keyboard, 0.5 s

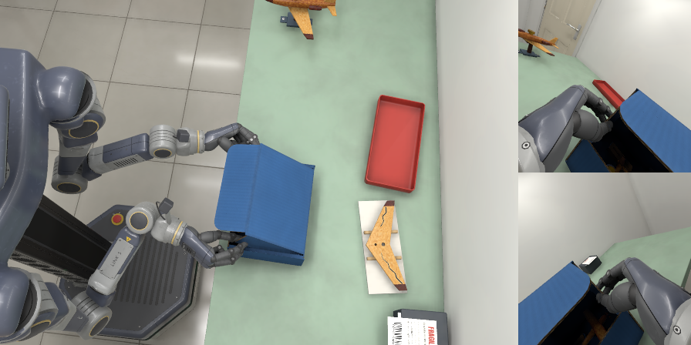R -46 1089 236, 92 31 25, 29 -12 -95, 0, tips 16 38 124, 25 54 126, 6 52 125, -10 43 55, -22 42 51. L -9 1089 467, 80 31 -52, -57 12 -81, 1, tips 15 -37 124, 24 -54 126, 6 -51 124, -10 -42 56, -22 -42 51. Base. Camera 1224, 0 93 36, 100 0 0

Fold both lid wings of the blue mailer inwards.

R> d21 f3 s5 q2 l1 x1 L> d10 f2 s4 q3 l1 x1 thumb -1 5 3 index 0 -3 1 middle 0 -1 1
